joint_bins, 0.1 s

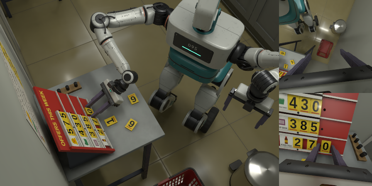R joints 100 40 -111 110 -142 86 107, 607 -265 54, 72 -39 -57, -47 -88 0, 49. L joints -12 136 38 87 -44 107 -155, 376 339 311, 0 0 -100, 0 100 0, 128. Torso joints 221. Camera 1073 293 1464, -42 -26 -87, -56 83 2

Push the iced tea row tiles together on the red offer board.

128 131 128 130 126 124 128 107 128 128 128 128 128 128 128 255 128
